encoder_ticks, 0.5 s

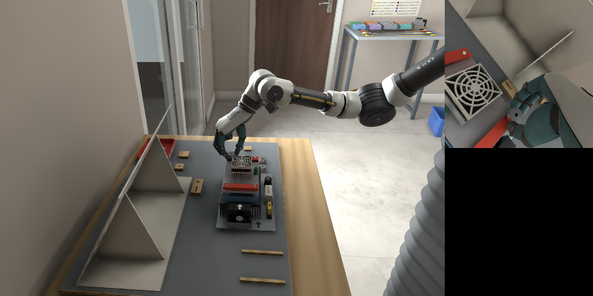R joints 22 30 85 34 -71 -7, 541 -418 954, -1 0 -100, 100 8 -1, 16, tips 14 31 124, 24 62 125, 6 62 125, -10 40 61, -21 40 55. Torso joints 453. Base. Camera 728 378 1466, -17 -84 -52, -98 21 -2
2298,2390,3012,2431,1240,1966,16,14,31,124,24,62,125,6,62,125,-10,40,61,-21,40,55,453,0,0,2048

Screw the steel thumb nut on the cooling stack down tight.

2350,2207,2935,1867,1125,2619,1,17,44,120,23,56,123,5,56,122,-10,41,58,-21,41,52,453,0,0,2048
